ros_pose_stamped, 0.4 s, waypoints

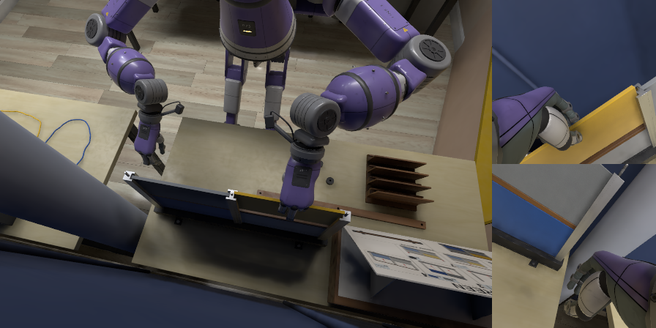R 441 -212 863, 0 0 -100, 98 -19 0, 19, tips 15 30 124, 24 64 125, 7 64 125, -9 40 66. L 570 213 1046, 6 1 -100, -100 -2 -6, 3, tips 15 -39 124, 24 -56 125, 6 -57 125, -10 -38 58. Base. Camera 762 183 1657, -40 -13 -91, -22 97 -4
right_pose: {position: {x: 0.4412, y: -0.2116, z: 0.8625}, orientation: {x: 0.771, y: 0.637, z: -0.002, w: 0.000}}
right_gripper: {position: 0.0191}
right_thumb: {thumb_x: 0.0147, thumb_y: 0.0299, thumb_z: 0.1242}
right_index: {index_x: 0.0239, index_y: 0.0641, index_z: 0.1249}
right_middle: {middle_x: 0.0067, middle_y: 0.0638, middle_z: 0.1249}
right_ring: {ring_x: -0.0095, ring_y: 0.0399, ring_z: 0.0658}
left_pose: {position: {x: 0.5702, y: 0.2127, z: 1.0462}, orientation: {x: -0.714, y: 0.699, z: -0.018, w: 0.023}}
left_gripper: {position: 0.0026}
left_thumb: {thumb_x: 0.0152, thumb_y: -0.0389, thumb_z: 0.1240}
left_index: {index_x: 0.0237, index_y: -0.0565, index_z: 0.1247}
left_middle: {middle_x: 0.0064, middle_y: -0.0566, middle_z: 0.1245}
left_ring: {ring_x: -0.0099, ring_y: -0.0377, ring_z: 0.0585}
base: {forward: 0.0000, left: 0.0000, turn_left: 0.000}

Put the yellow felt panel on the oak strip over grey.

right_pose: {position: {x: 0.4412, y: -0.2115, z: 0.8627}, orientation: {x: 0.771, y: 0.637, z: -0.002, w: 0.000}}
right_gripper: {position: 0.0189}
right_thumb: {thumb_x: 0.0148, thumb_y: 0.0300, thumb_z: 0.1243}
right_index: {index_x: 0.0239, index_y: 0.0635, index_z: 0.1249}
right_ring: {ring_x: -0.0095, ring_y: 0.0395, ring_z: 0.0658}
left_pose: {position: {x: 0.5705, y: 0.2127, z: 1.0258}, orientation: {x: -0.715, y: 0.699, z: -0.019, w: 0.023}}
left_gripper: {position: 0.0000}
left_thumb: {thumb_x: 0.0152, thumb_y: -0.0429, thumb_z: 0.1230}
left_index: {index_x: 0.0237, index_y: -0.0545, index_z: 0.1237}
left_middle: {middle_x: 0.0064, middle_y: -0.0545, middle_z: 0.1235}
left_ring: {ring_x: -0.0100, ring_y: -0.0377, ring_z: 0.0586}
